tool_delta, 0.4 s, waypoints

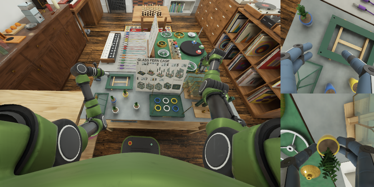R 559 656 640, 0 100 0, -26 0 -97, 40, tips 0 -28 145, 12 29 146, -12 29 147. L -313 617 518, -5 91 41, 96 -6 26, 64, tips 0 41 145, 12 -40 147, -12 -40 147. Base. Camera 764, 0 86 51, 100 0 0

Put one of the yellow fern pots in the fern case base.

R499500454500500500485t500510497i500491498m500490498 L516502464500500500501t500500500i500500500m500500500 B500500500
